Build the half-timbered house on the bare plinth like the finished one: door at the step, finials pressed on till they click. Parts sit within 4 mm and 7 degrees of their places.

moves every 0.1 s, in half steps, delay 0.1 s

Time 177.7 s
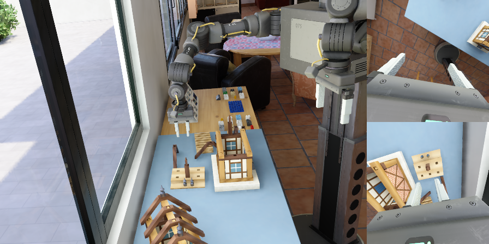C525 R483685607500600500400500505034e510585654 L596613482500600500479500598110e656534474

R499538502e499534502 L500538500e500538500
R500550500e500546500 L500550500e501546498
R500556500e500554500 L500556500e499552497
R500552500e500552500 L500552500e499550497
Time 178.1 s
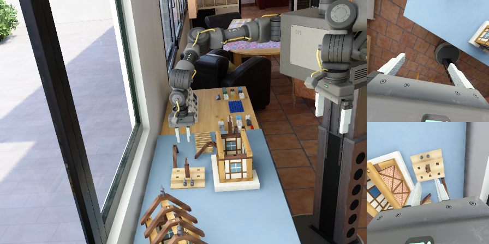C525 R484693607500600500400500505034e510591654 L596622482500600500479500598110e656541473

R500546500e499546502 L500546500e500546500
R500546500e499544502 L502544501e500544500
R502546501e499544502 L502544501e500544500
R500542500e499542502 L500542500e500544500
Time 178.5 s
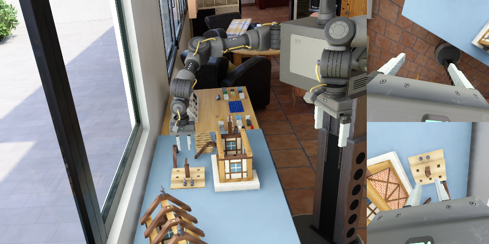C525 R484703607500600500400500505034e510601654 L596632482500600500479500598110e656551473

R500540500e499540502 L500540500e500544500
R500534500e498536504 L500534500e501538503
R500520500e498524504 L500520500e503524503
hold
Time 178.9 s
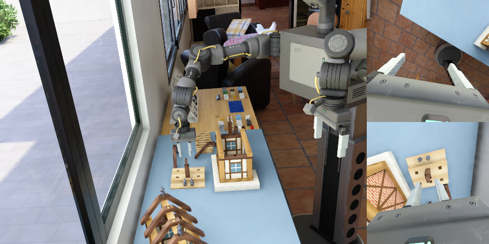C525 R484711607500600500400500505034e510610654 L596640482500600500479500598110e656560473

L501498503
hold
hold
hold
R499514502
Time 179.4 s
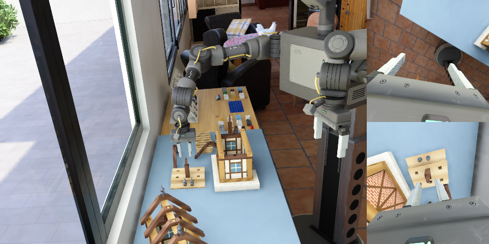C525 R484711607500600500400500505034e510611654 L596639482500600500479500598110e656561474

R501530503
R501548503
R502560501
R500566500
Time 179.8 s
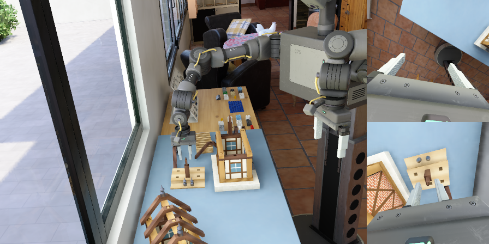C525 R484716608500600500400500505034e510615653 L596639482500600500479500598110e656561474

R501562498
R500544500
R502526501
hold
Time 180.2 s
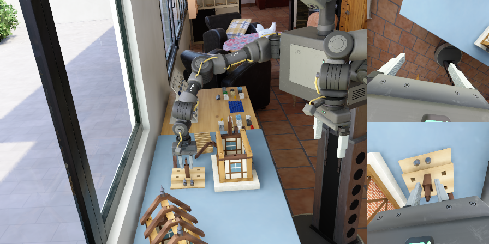C525 R484728607500600500400500505034e512624650 L596640482500600500479500598110e656561474

hold
hold
R498500499500502500466
hold
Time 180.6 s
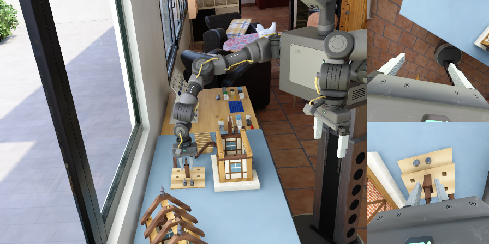C525 R484729608500600500400500505034e512624650 L596639482500600500479500598110e656561474

hold
hold
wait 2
R502498501
R502486501
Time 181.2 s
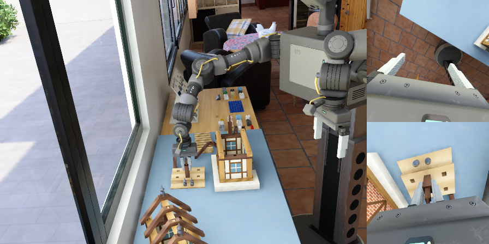C525 R483729607500600500400500506019e512625649 L596639482500600500479500598110e656561474

R500470500
R500452500
R504440500
R517422496
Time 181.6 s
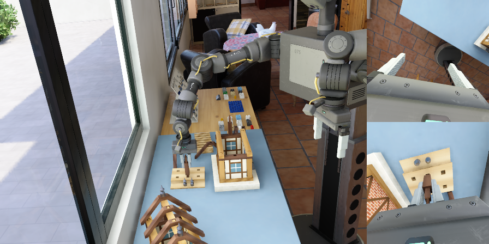C525 R484724607500600500400500506019e511621651 L596640482500600500479500598110e656561474

R530408491500498500500
R548404483
R563410479
R572416478
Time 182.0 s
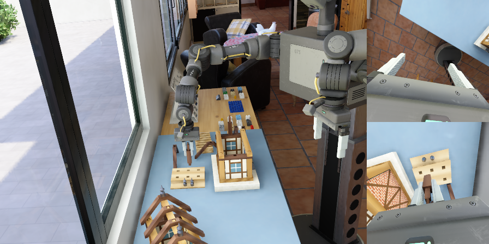C525 R489707606499600500400499505019e510608656 L596640482500600500479500598110e656561474

R572418478501498498500e504444500
R575418477e508442492
R576420473e512430488
R578426474e516430476
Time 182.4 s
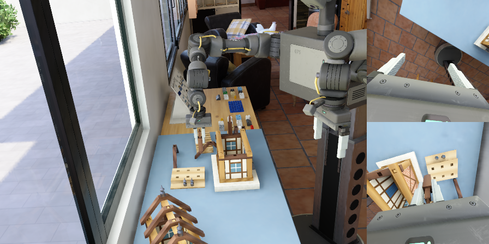C525 R504690601499600500400499504019e510596657 L596640482500600500479500598110e656561474

R583436472501498498500e518440473
R590464471
R593496469501498498500
R586524471
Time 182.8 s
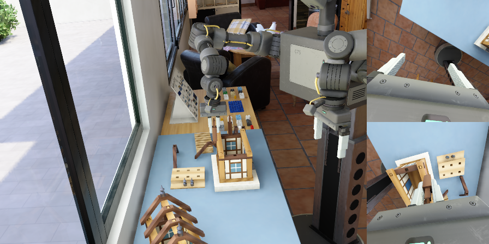C525 R521677596499600500400499503019e513585652 L596640482500600500479500598110e656561474

R574538474500498500500
R553538481
R536528487
R519514495
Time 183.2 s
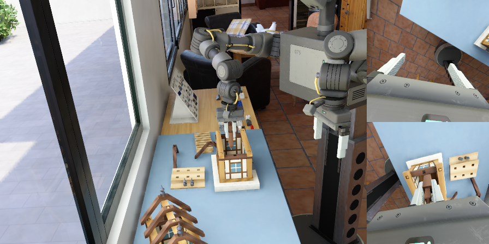C525 R536683591499600500400499502019e515590642 L596640482500600500479500598110e656561474

R509506499
hold
hold
hold
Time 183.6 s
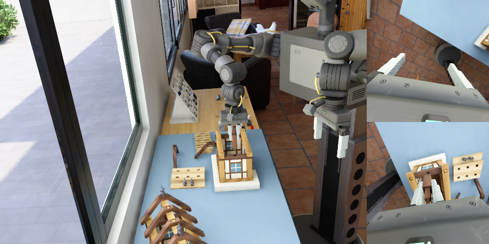C525 R538685590500600500400500502019e515591640 L596639482500600500479500598110e656561474

R500502500
R503506499500498500500
R502508501
R500510500
R498512499
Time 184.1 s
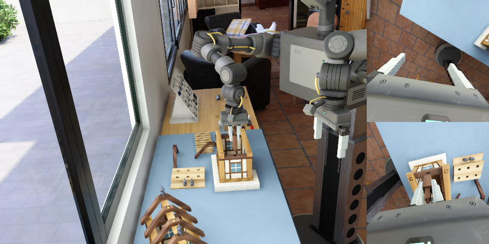C525 R539686590500600500400500501019e515592640 L596640482500600500479500598110e656561474

R500516500
R500518500
R502518501
R500516500
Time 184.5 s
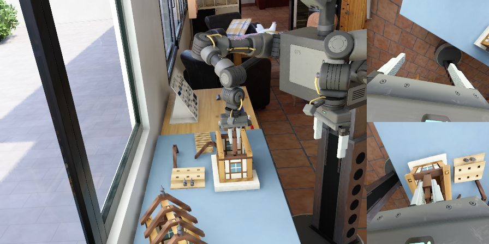C525 R539689590500600500400500501019e515594639 L596640482500600500479500598110e656561474

R500512500
R500510500
R500510500
R500514500
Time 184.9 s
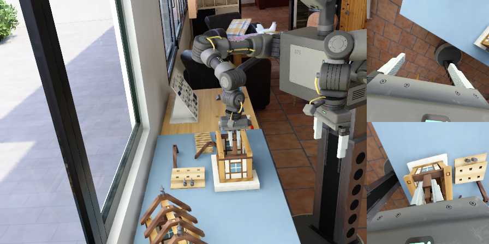C525 R539692590500600500400500501019e515597639 L596640482500600500479500598110e656561474

R500516500
R501512503
hold
R500502500
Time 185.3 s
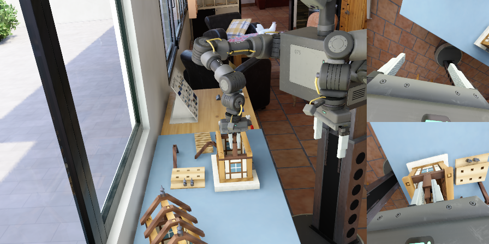C525 R539695590500600500400500501019e515599639 L596640482500600500479500598110e656561474

R500502500
hold
hold
R500502500500500500515
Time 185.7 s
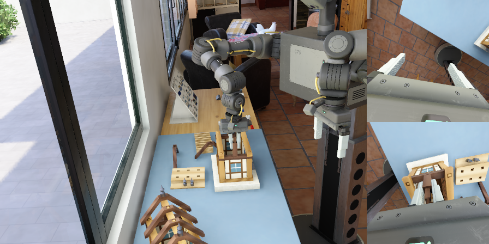C525 R539695590500600500400500501019e515599639 L596639482500600500479500598110e656561474

hold
hold
hold
R500486500
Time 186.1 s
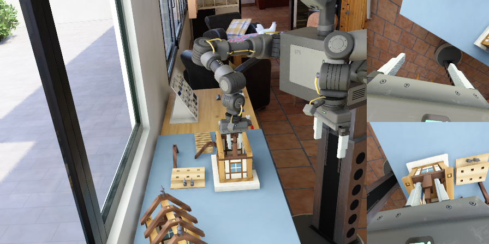C525 R539695590500600500400500501034e515599638 L596640482500600500479500598110e656561474

R500464500
R499436502e504446512
R498410504500502500500e508426516
R493402506500506500500e512414524
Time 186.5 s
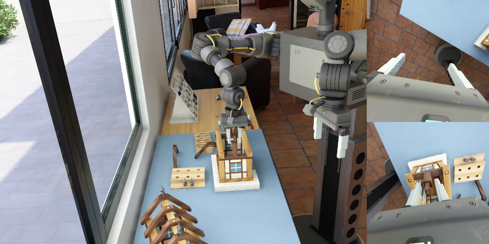C525 R538686590499600500400499501034e515594640 L596640482500600500479500598110e656561474

R486412512500512500500e514416530
R476436520501520498500e508438538
R464462528501530498500e499468545
R458490534501536498500e490496546
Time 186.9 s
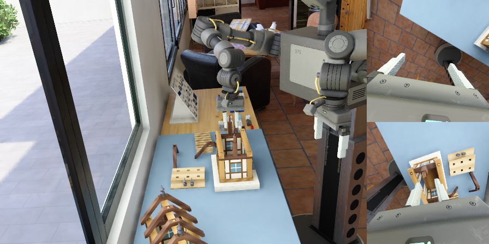C525 R535670593500600500401500512034e517578646 L596640482500600500479500598110e656561474

R456506538500538500500e488506545
R460516538500540500500
R463522537500540500500
R466522536500540500500
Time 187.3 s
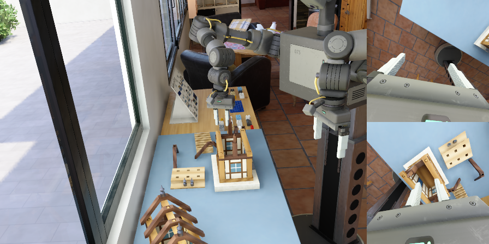C525 R526672600500600500408500539034e515578655 L596640482500600500479500598110e656561474

R467522538502540501500
R469522537502540501500
R470524535500538500500
R472524536500538500500
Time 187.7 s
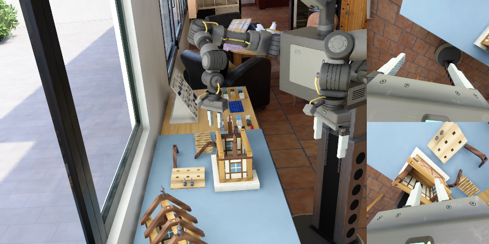C525 R520676607500600500423500563034e513583662 L596640482500600500479500598110e656561474

R476524538500540500500
R480522537500540500500
R481522535500540500500
R484522534499538502500
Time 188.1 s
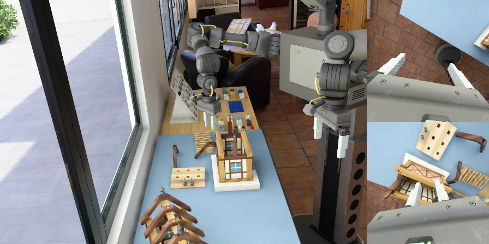C525 R515681615501600500443500582034e511588670 L596640482500600500479500598110e656561474

R485522535500538500500
R488522534500538500500
R490522535500540500500e500512530
R494524534500540500500
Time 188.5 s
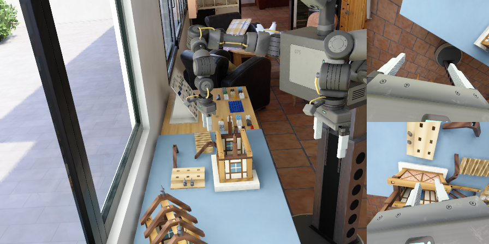C525 R512686622500600500468500595034e510592677 L596640482500600500479500598110e656561474

R494522534500540500500
R497522533500538500500
R499522534500538500500
R501522535502540501500
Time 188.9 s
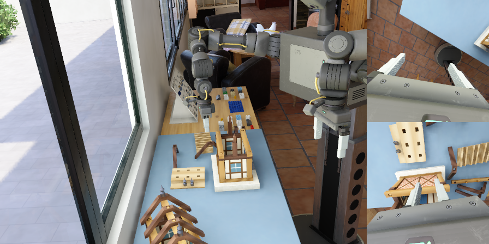C525 R511690629500600499495501600034e510595684 L596640482500600500479500598110e656561474

R505522535502540501500
R507522535500540500500
R510524534500538500500
R510524534500540500500
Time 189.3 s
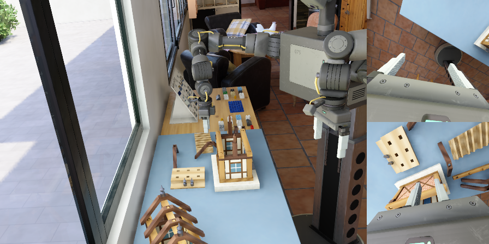C525 R511695636500600500524500597034e511599690 L596640482500600500479500598110e656561474

R512522533500540500500
R514522534500540500500e507514529
R518522534500538500500e507508529
R521522533500538500500e508514527
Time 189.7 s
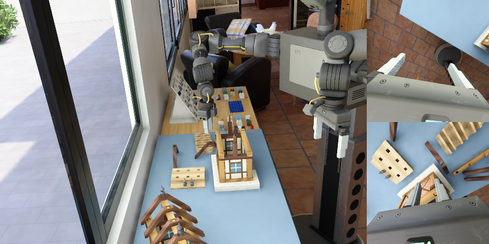C525 R514700643500600500550500587034e512603697 L596639482500600500479500598110e656561474

R523522533500540500500e510522534
R524524532500540500500e510528532
R526522532500540500500e510526532
R529524534501538498500e510520532
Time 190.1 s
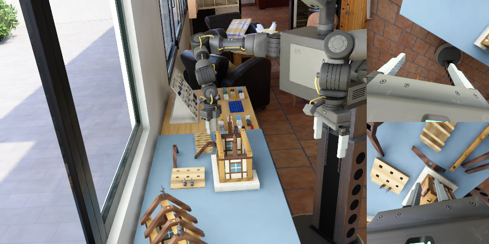C525 R519705650500600500572500569034e514607703 L596640482500600500479500598110e656560474

R532522533500538500500
R534522532500538500500
R536522532500540500500
R538526533500540500500
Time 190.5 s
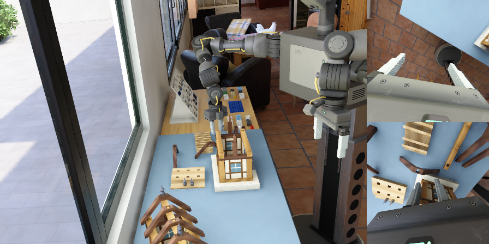C525 R525709656500600500588500547034e516611709 L596640482500600500479500598110e656561474

R541530532500538500500
R543546531501538498500
R544566529501538498500
R544580529500536500500
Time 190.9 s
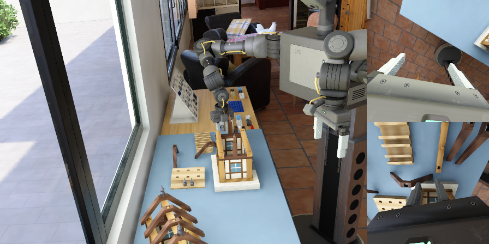C525 R533717663500600500598500520034e519617714 L596639482500600500479500598110e656561474

R540582528500532500500
R532570522500526500500e514544508
R524552514500520500500e509532504
R517532507500512500500e507522505
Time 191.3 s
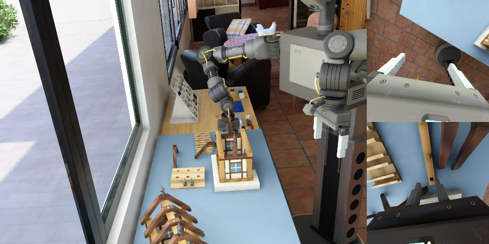C525 R541733668500600500600500499034e522628717 L596639482500600500479500598110e656561474

R507516503e503510503
R502504501e501502503
R500500500497500501500e503498503 L500500500
hold
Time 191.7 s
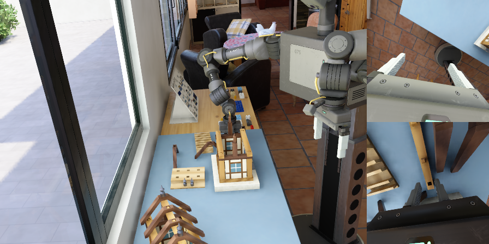C525 R542736669500600500600500496034e523631717 L596640482500600500479500598110e656561474

R500500500500500500500
hold
hold
R499508502
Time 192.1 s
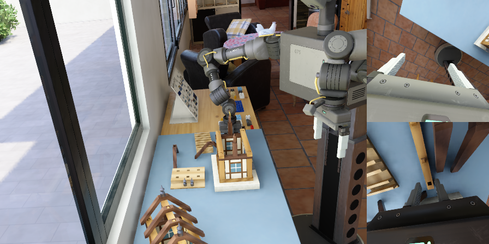C525 R542736669500600500600500495034e523631717 L596640482500600500479500598110e656561474

R499520502
R499532502
R500538500
R500530500
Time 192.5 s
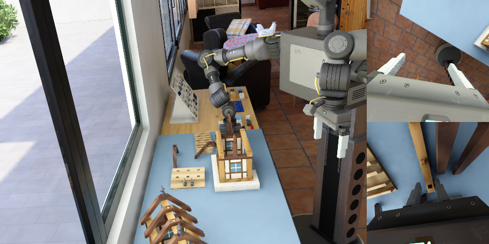C525 R542741669500600500600500495034e524633717 L596640482500600500479500598110e656561474

R500520500
R500508500
hold
hold
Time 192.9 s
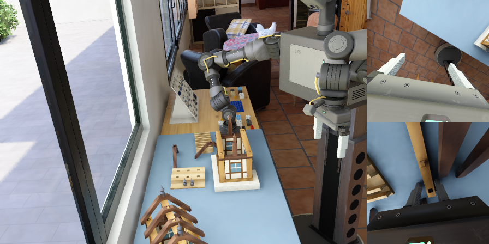C525 R542744669500600500600500495034e524636716 L596640482500600500479500598110e656561474

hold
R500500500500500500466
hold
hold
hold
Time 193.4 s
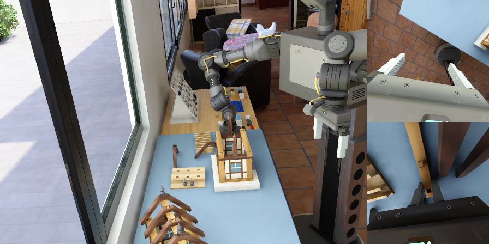C525 R542744669500600500600500495020e524636716 L596640482500600500479500598110e656561474

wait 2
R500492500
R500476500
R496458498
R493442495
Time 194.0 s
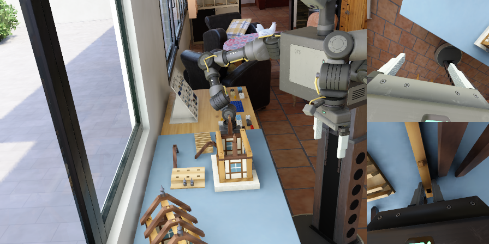C525 R542742669500600500600500495020e524634716 L596640482500600500479500598110e656561474

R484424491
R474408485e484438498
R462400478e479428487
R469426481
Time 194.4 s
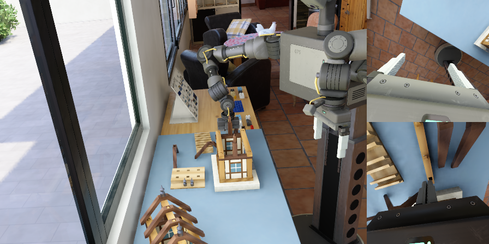C525 R539728667500600499600500495000e522625718 L596640482500600500479500598110e656561474

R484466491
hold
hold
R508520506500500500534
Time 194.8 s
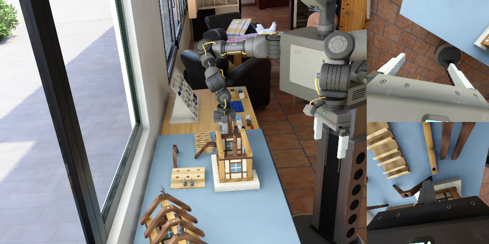C525 R535718665500600500600500495000e521618716 L596640482500600500479500598110e656561474

R518542510
R526564515500502500500
R528570516
R524562516
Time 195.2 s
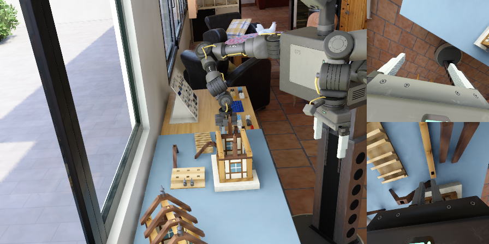C525 R538725666500600500600500495023e521624717 L596640482500600500479500598110e656561474

R517544511
R508524506
R504510502
hold
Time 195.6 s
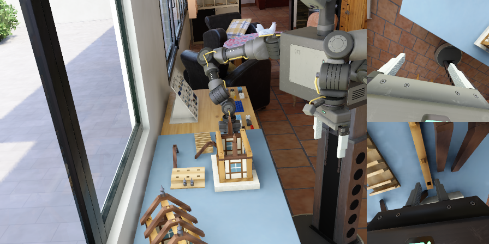C525 R542735669500600500600500494034e523630718 L596639482500600500479500598110e656561474

hold
hold
R501510498500502500500
R501520498
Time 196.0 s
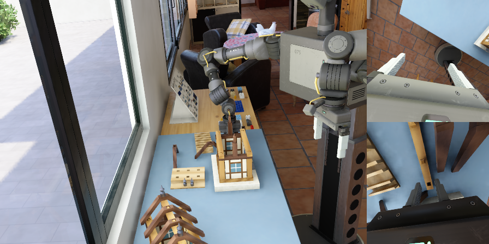C525 R542736669500600500600500494034e524631718 L596640482500600500479500598110e656561474

R501534498
R500538500e499520487
R500532500
R500520500
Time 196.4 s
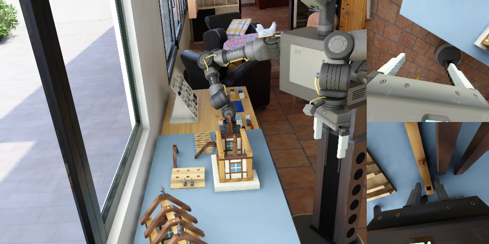C525 R542743669500600500600500494034e524634716 L596640482500600500479500598110e656561474

R500510500
hold
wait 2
R501500503500500500466
hold
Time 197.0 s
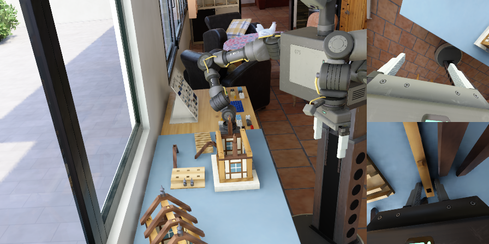C525 R542744669500600500600500494034e524636715 L596640482500600500479500598110e656561474

hold
hold
hold
hold
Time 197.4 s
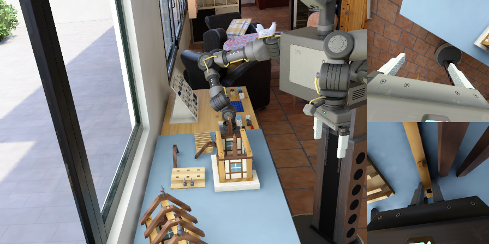C525 R542744669500600500600500494019e524636715 L596640482500600500479500598110e656561474

R500490500
R498476499
R497458497
R493444495
R487424490
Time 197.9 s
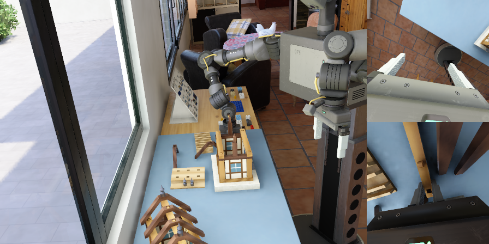C525 R542740669500600500600500494019e524633716 L596640482500600500479500598110e656561474

R474406485
R462396478e481428488
R455396473
R453396467
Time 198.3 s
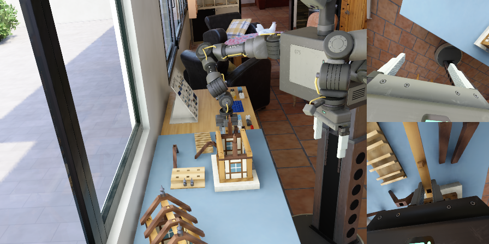C525 R537722666500600499600500494019e521622717 L596640482500600500479500598110e656561474

R454398466502498501500
R452398465
R450402460e487428469
R444414448e484420454
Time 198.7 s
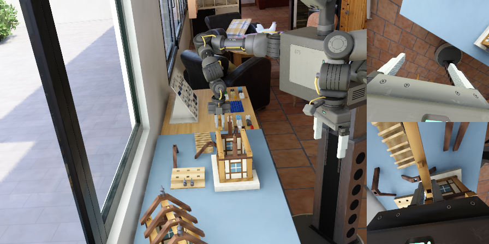C525 R527701659499600500600501494019e519608714 L596640482500600500479500598110e656561474

R437430433501498498500e479430435
R437448417e476450423
R444458405500498500500e475466409
R463464396e479460400
